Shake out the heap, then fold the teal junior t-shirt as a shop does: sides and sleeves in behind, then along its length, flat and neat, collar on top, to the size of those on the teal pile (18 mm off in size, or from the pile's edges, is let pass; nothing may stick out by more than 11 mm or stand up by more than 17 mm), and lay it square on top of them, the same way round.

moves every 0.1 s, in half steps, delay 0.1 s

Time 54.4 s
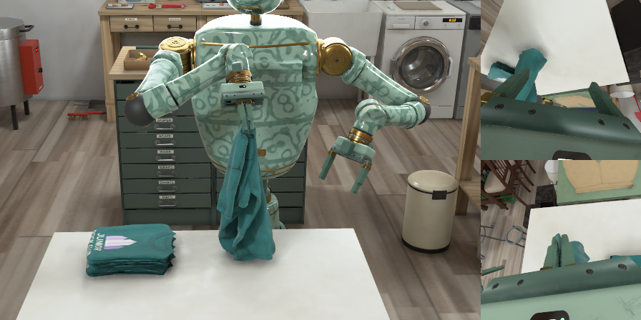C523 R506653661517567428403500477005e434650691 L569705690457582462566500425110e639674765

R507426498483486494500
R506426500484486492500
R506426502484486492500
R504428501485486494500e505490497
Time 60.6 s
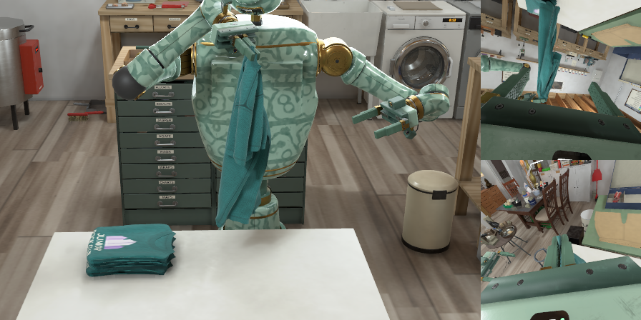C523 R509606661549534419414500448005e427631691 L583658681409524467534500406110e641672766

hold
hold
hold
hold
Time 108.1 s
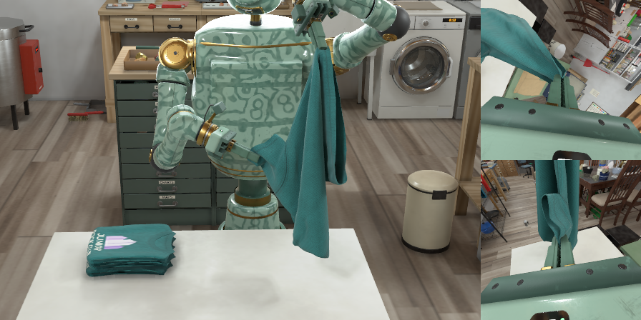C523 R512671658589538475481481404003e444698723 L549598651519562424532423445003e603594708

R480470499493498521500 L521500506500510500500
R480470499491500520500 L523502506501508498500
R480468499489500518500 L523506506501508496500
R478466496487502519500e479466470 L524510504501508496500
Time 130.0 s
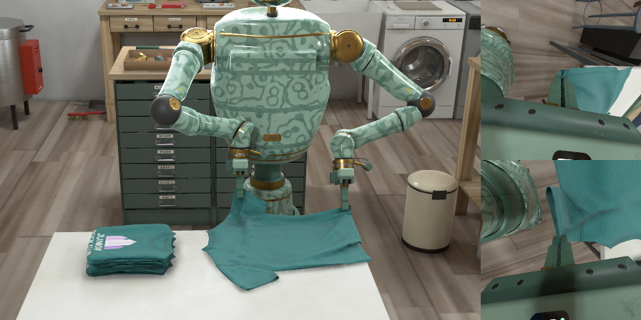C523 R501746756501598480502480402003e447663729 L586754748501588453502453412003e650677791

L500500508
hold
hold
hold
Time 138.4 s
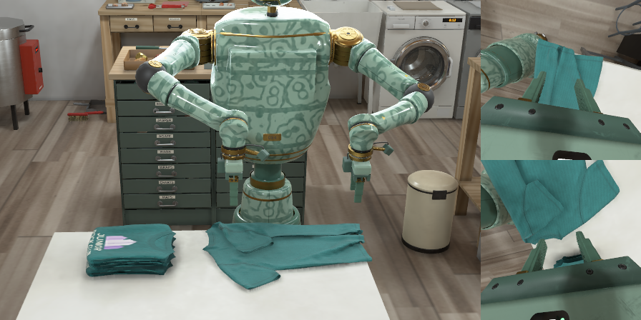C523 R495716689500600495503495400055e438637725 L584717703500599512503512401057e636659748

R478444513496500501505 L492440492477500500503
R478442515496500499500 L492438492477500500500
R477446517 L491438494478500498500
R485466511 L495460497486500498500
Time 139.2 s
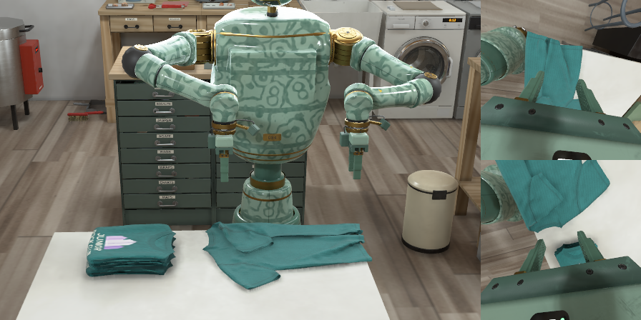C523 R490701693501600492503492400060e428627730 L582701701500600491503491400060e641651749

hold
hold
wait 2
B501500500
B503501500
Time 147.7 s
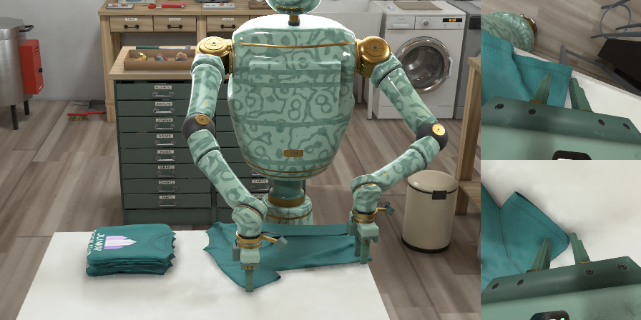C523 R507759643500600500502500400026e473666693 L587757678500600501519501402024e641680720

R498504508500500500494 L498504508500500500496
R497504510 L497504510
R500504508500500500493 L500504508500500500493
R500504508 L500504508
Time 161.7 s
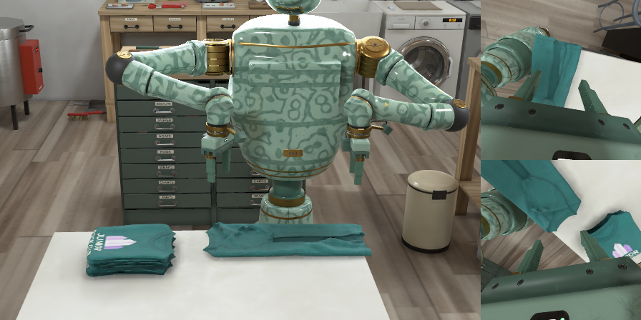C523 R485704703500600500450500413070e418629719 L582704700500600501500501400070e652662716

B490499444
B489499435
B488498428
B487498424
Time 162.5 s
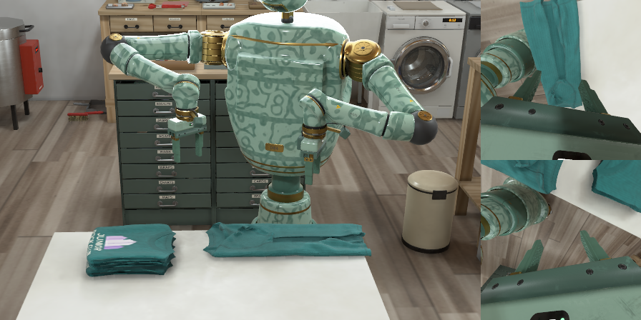C523 R460704741501600500420500440070e405629787 L548704700500600501460501408070e616662685

L500500500 B491499447
B493499458
B495499471
B497499485
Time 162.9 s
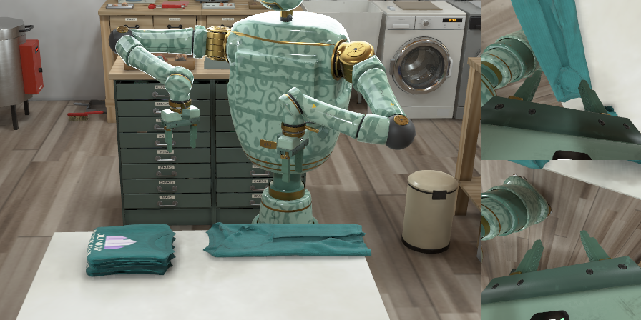C523 R455704756501600500412500452070e406629805 L537704703500600500448501414070e605662680

hold
hold
R502500499 L500500500 B500500500
R505504495500502500500 L492504498500504500500
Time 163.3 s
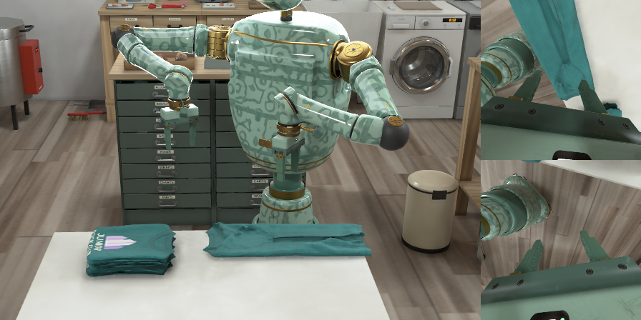C523 R454704759501600500411500454070e407629809 L535704704500600501446501416070e602662679

R511508490500504500500 L483508495500510500500
R515512483500506500500 L477512492500514500500
R516514479500508500500 L476514490500514500500
R518516478500508500500 L474516489500516500500
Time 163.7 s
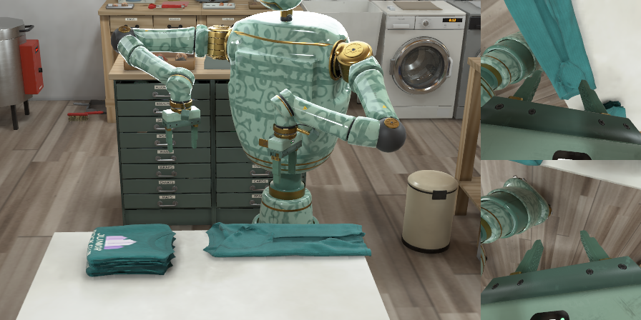C523 R456706757500600500410500456070e407629805 L532705703500600501441501419070e599663679

R520516478500508500500 L470518490499518502500
R521518476498508499500 L468518490499518502500
R523520475498508499500 L466520487500520500500
R524520473500510500500 L464520487500522500500
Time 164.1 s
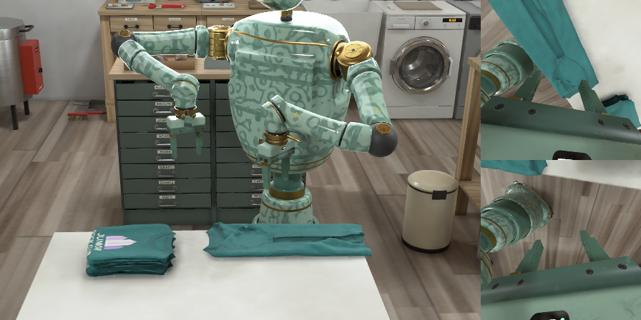C523 R460710751500600500407500463070e409632794 L525710700500600501430501428070e593668681

R524520473500510500500 L462522486498522501497
R524520471500510500500 L462522486498522501497e469530517
R526522472498510499500 L460522486499522502500
R526522470498512499500 L458522485500522500500
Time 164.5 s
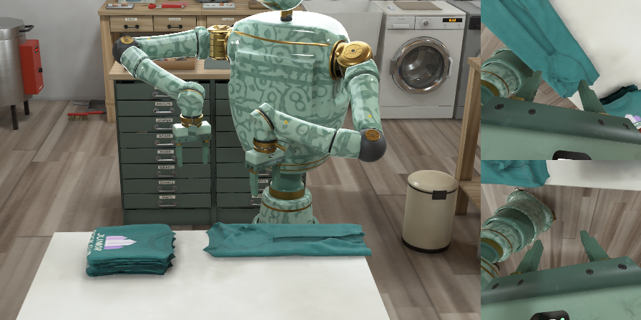C523 R465714746500600500405500469070e411634787 L517714698501600500420501439067e587672683

R526522470500512500497 L458522485500524500500
R526522470500510500500 L458522485499524502500
R526522470498510499500 L460524486499524502500
R526522470498512499500 L460524486499522502500
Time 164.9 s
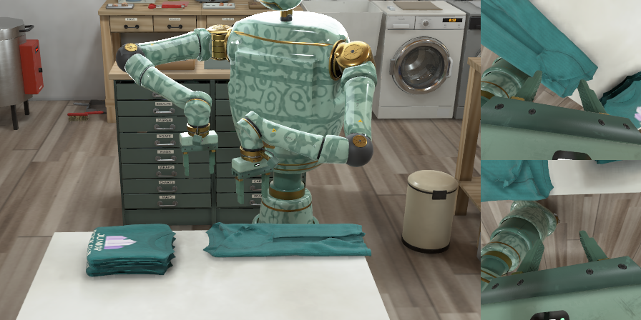C523 R470719739500600501403500477067e416637777 L508719694501600501411501454067e580677686

R526522472500512500500 L460522486498522501500
R524522471500510500500 L460520486498522501500
R524522471500510500500 L460520486499522502500
R524520473498510499500 L462520486499522502500
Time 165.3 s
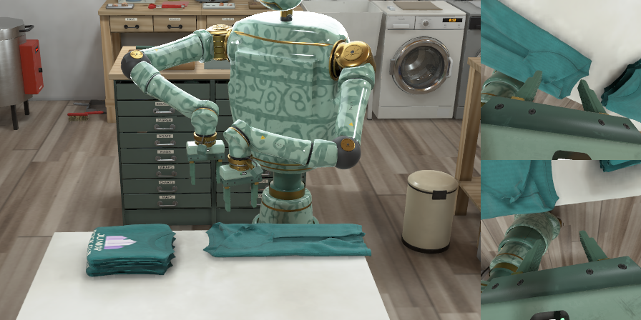C523 R475724733500600501401500485067e421641770 L500724691501600500405501470067e572680690

R523518475498510499500 L464520489499520502500e465512522
R523518477500508500500 L466518489499518502500
R521516476500508500500 L468518490499518502500
R518516478500508500500 L472516489498516501500
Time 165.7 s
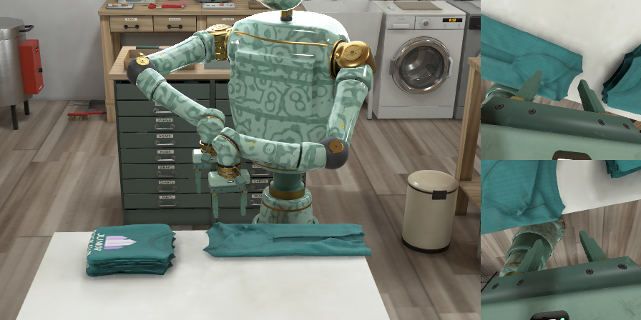C523 R480728727500600500400500492067e426645764 L492728689501600501401501484067e564682694

R517514482498508499500 L474512489498514501500
R517512484498506499500 L475510492499514502500
R512510487500504500500 L479510494500512500500
R508506492500502500500
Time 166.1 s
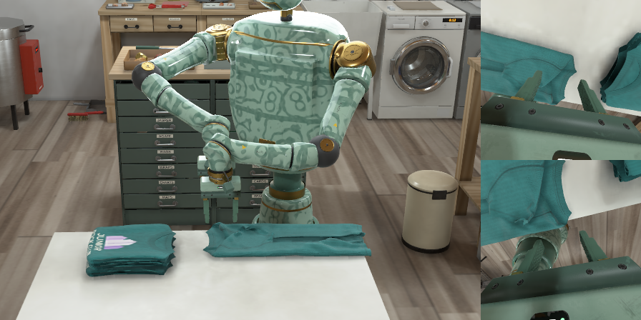C523 R484732723500600500400500498067e430647760 L486732687500600501400500496067e558681696

L498502499
L500498500499500502500
hold
hold
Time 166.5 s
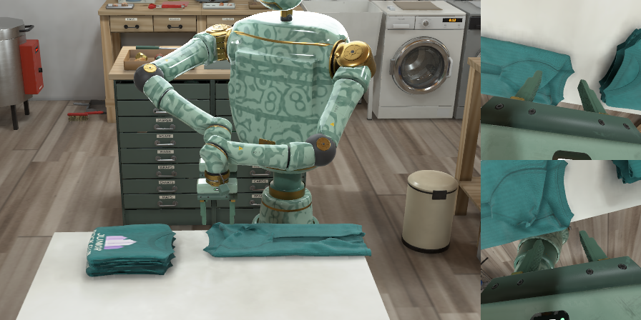C523 R485733722500600500400500498067e431648759 L485732686500600500400500499067e557681697

L502500501
R496510499 L498510499499500498497
R490528497499500498500 L492528498499500496500
R486542496500500494500 L488542497500500494500
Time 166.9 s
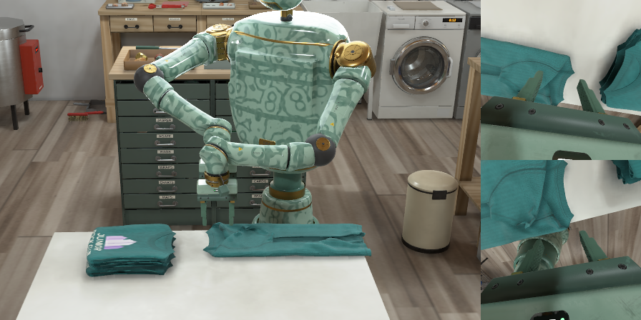C523 R484734721500600500400500498067e431649759 L484734686501600500400501499064e556681697

R488544499500500494500 L486544496500500494500
R490540497500500494500 L488540497499500496500
R490538497499500496500 L492536498499500496500
R492534498499502496500 L494534498
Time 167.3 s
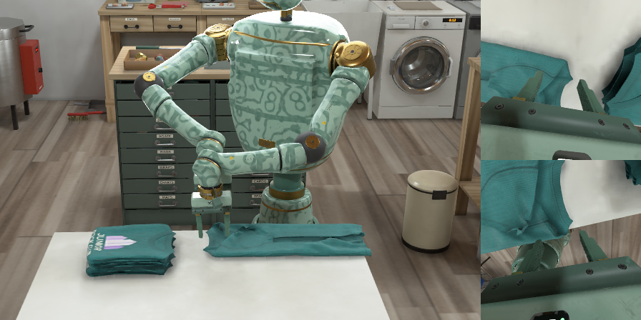C523 R481743721505600500400505498067e431655762 L482743685505600500400505498064e550681701

R496530499 L494530498499500498500
R496526499 L496526499
R500526500 L498522499
R502524501 L500522500
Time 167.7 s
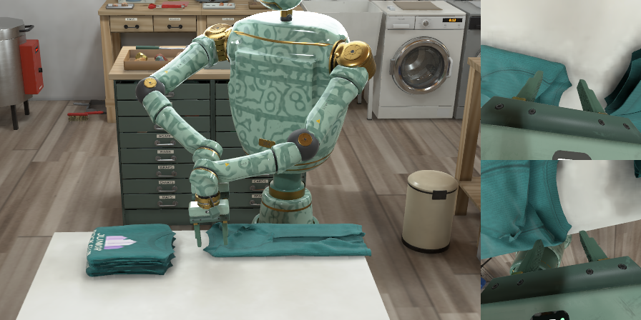C523 R480750720507600500400507499067e431660764 L481750685508600500400508498064e546680704

R502522501 L502522501
R500520500 L502520501
R500518500 L500516500
R501516502 L500514500
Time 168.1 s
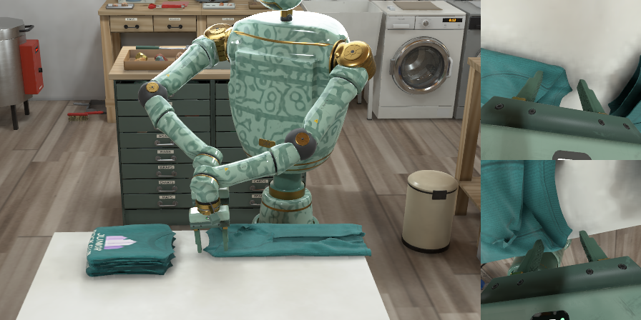C523 R480755720506600500400506499067e433663764 L481754685507600500400507498064e544680706

R499514502 L499514502
R500512500 L499512502
R500510500 L500508500
R500508500 L502506501
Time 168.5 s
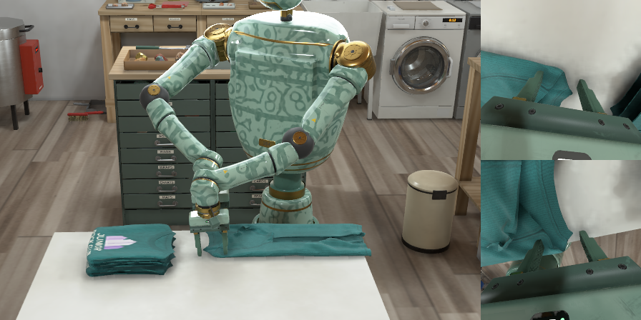C523 R480758720506600500400506499067e434666764 L481757685507600500400507498064e542680707

R500504500
hold
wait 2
R500502500501500498494 L502506501501500498493
R504502501 L504504501
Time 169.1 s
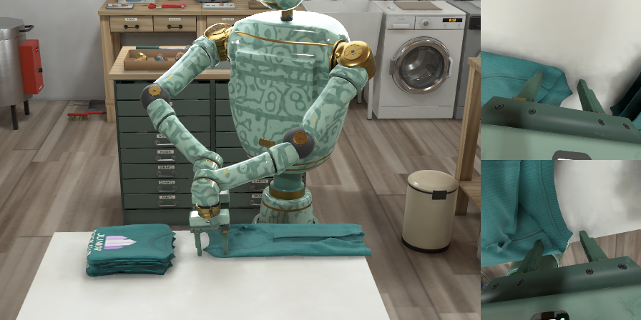C523 R480758720506600500400506499067e434666764 L481757685506600500400506499064e543680707

R506502500500500500489 L508504500501500498487
R508502500 L512504501
R510502501500498500490 L513504499501500498492
R510502501500500500490 L512504501
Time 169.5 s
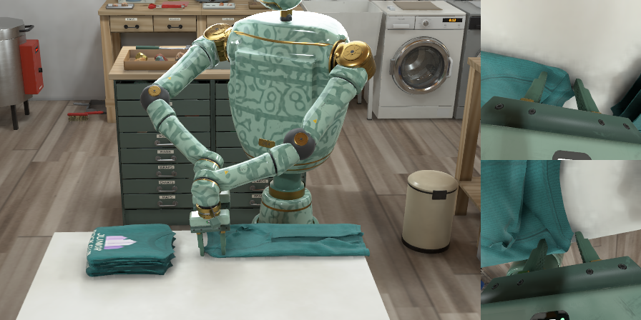C523 R481758720507600500400507499053e435666764 L481757685506600500400506499050e544681707

R508502500500500500494 L510502501498500499490
R508502500 L512502501500500500490
R508502502500500500492 L510502501500500500495
R510502503 L510502501
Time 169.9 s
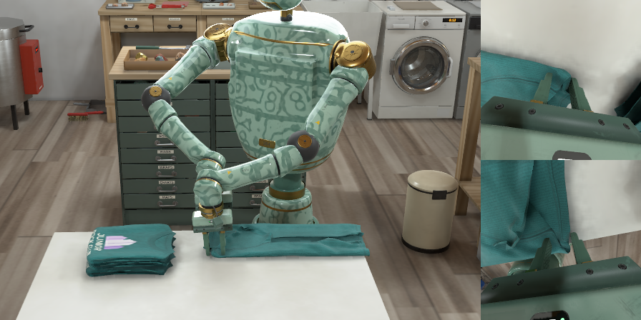C523 R483758720507600500400507499037e436666763 L483757685507600500400507499032e546682706

R508502502499500502493 L510502501500500500490
R510502501 L510502501
R508502500500500500491 L510504501500500500490
R508502502 L510502501
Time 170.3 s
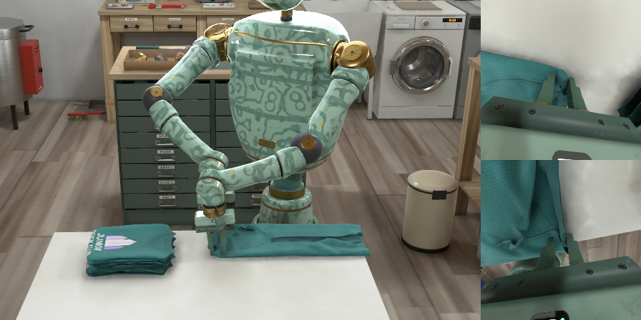C523 R485758720507600499400507499022e436666763 L485757685507600500400507499023e548683705

R508502502500500500494 L510504503500500500494
R510502501 L510504501
R508502500 L510504501
R506502502 L508504500
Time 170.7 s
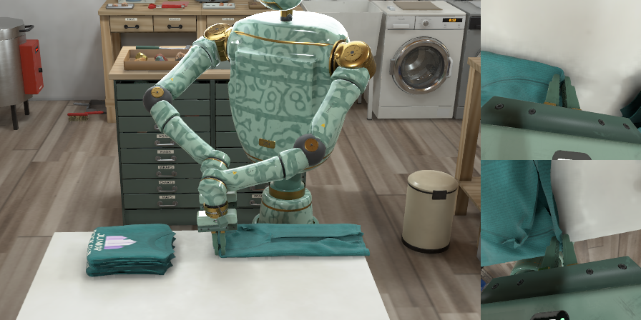C523 R487758720507600499400507499009e437667762 L486757685507600499400507499007e551684704

R506502502
L504504501
hold
hold
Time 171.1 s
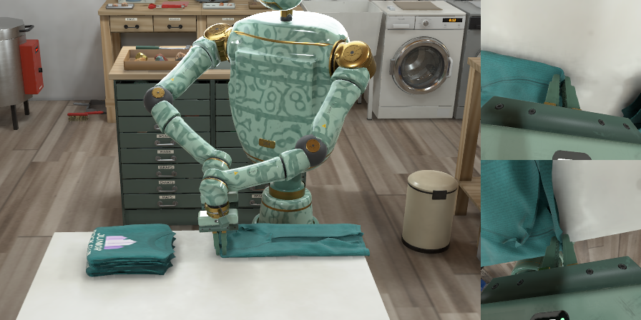C523 R487758720507600499400507499009e438667762 L487757685507600499400507499007e551684704

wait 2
R500492500 L504492501
R502480501 L506482500
R502474501 L504476499
R502472501500500500495 L504472501500500500495
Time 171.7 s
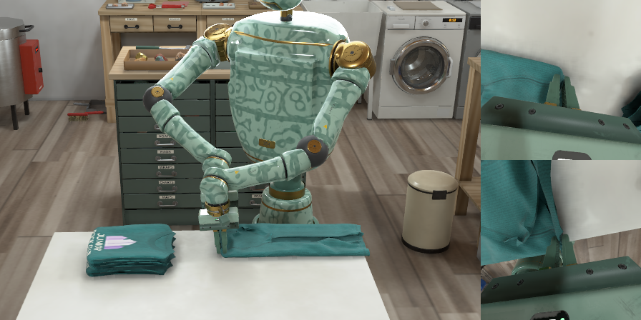C523 R487756720507600499400507499007e437666762 L487755685507600499400507499006e553685703

R502472501 L501472502
R502472501 L504472501
R502472501501500502500 L504472499
R502472501 L504472499
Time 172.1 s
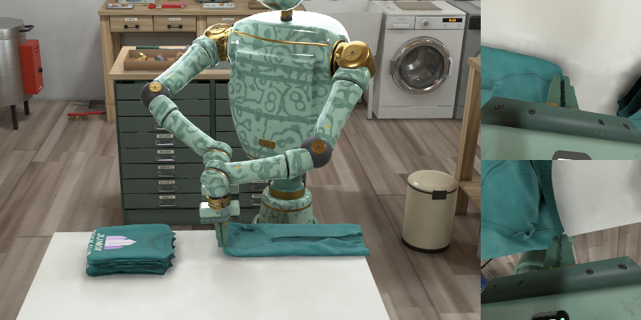C523 R488750720507600499400507499005e435662761 L488749685507600499400507499004e555684701

R503474503501500504500 L504474501501500502500
R503474503498500506500 L506474502500500506500
R504472501500500506500 L506474502500500506500
R506472500500500508500 L504474501500500508500
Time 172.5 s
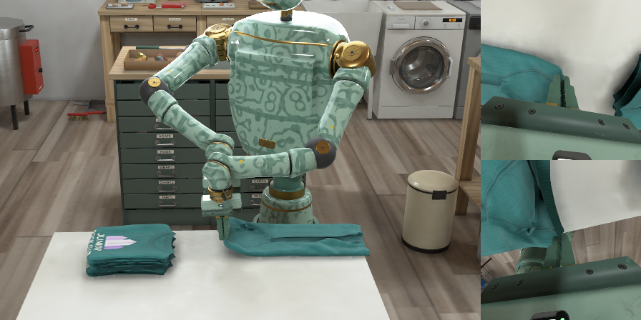C523 R488744721504600499400504499005e435658760 L489744685504600499400504499004e558684699

R506472500499500510500 L504474501501500511500
R506474502501500511500 L506474502501500511500
R506472502501500513500 L506472502501500513500
R506472502500500515500 L504474501499500512500
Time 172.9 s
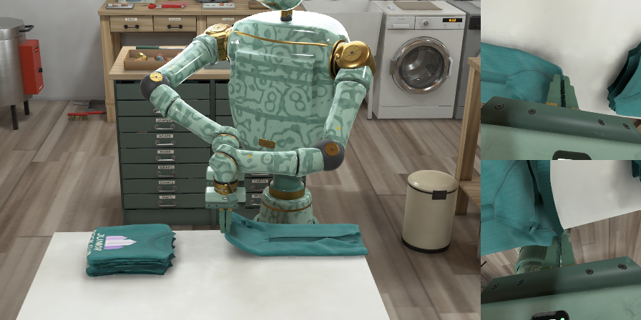C523 R489739721497600500400497499005e436653756 L490738685497600500400497499004e564685697

R508472502500500515500 L504474501500500515500
R506474500500500515500 L506474502500500515500
R504484501 L504482501
R502494501
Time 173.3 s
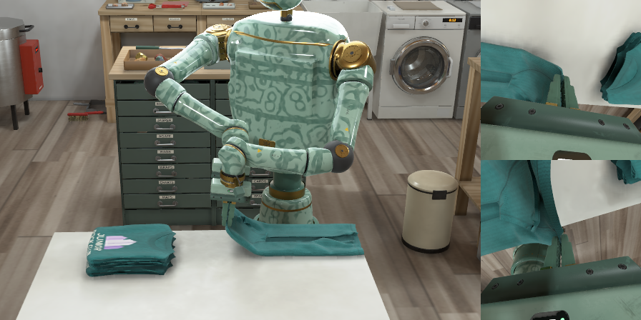C523 R491732720486599500401486499005e441647751 L491732685486599500401486499004e571685695

hold
hold
L502500501
hold
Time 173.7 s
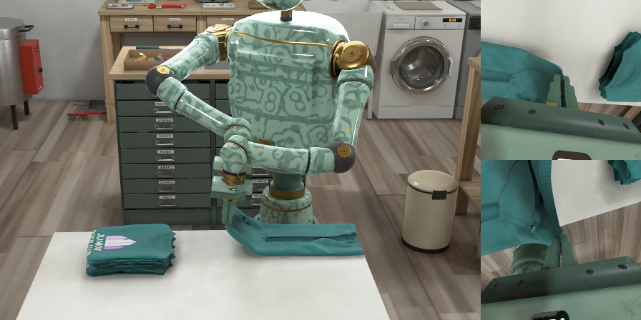C523 R491732720486599500401486499005e441647751 L491732685487599500401487499004e570685695

hold
hold
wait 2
B499502500
B496506500
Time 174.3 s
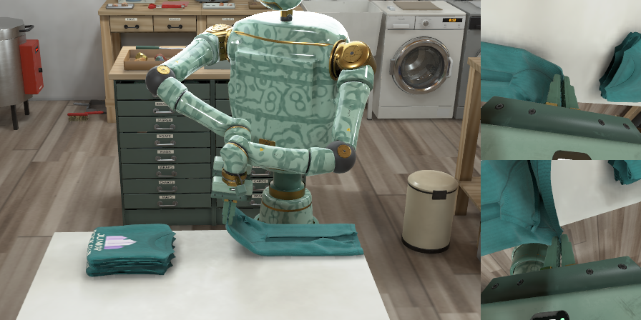C523 R491732720486599500401486499005e441647751 L491732685487599500401487499004e571685695

B492512500
B488518500
L504498501499500502500 B485523500
B482528500
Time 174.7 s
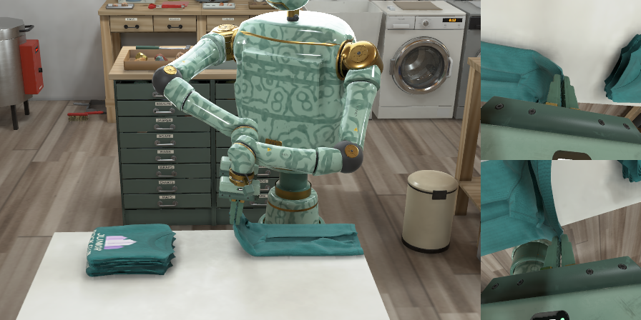C523 R498732721486599500401486499005e447647751 L498732685487599500401487499004e576685695

B480532500
B477535499
B475538499
B474541500
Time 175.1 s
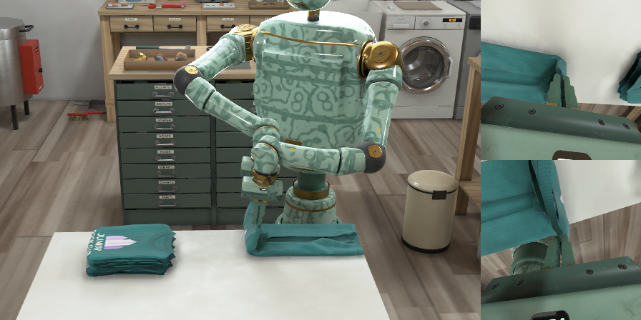C523 R514732721486599500401486499005e462647751 L514732685486599500401486499004e592685695

B473542500
B472543500
B472543500
B473543500
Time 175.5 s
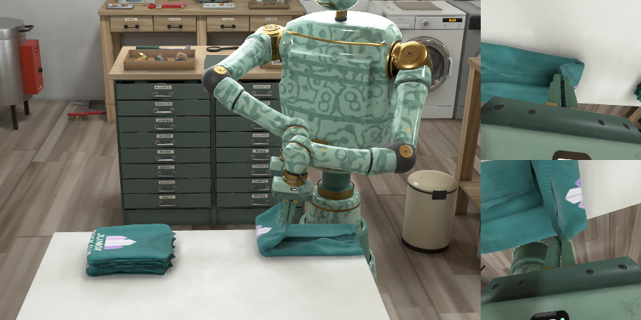C523 R536732721486599500401486499005e483647751 L536732686486599500401486499004e613686696

B474541500
B475539499
B477536499
B479532500
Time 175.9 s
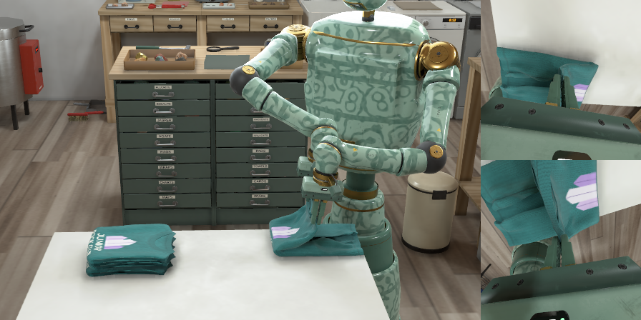C523 R556732721486599500401486500005e504647752 L556732686486599500401486499004e634686696

B482528500
B485524500
B488519500
B491513500
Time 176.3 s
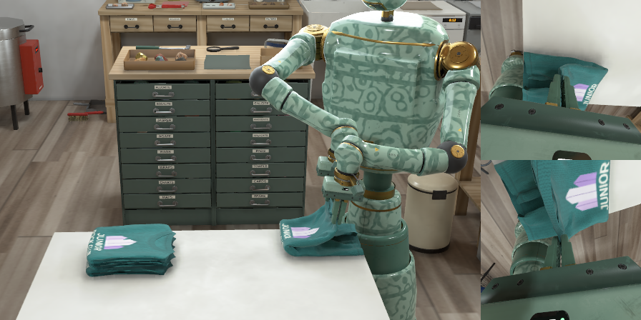C523 R571732722486599500401486499005e521647752 L571732686486599500401486499004e650686696

B495507500
hold
hold
hold
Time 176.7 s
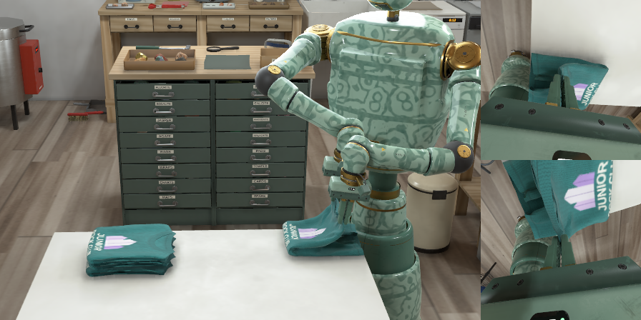C523 R573732722486599500401486499005e523647752 L573732686486599500401486499004e653686696

hold
hold
hold
hold
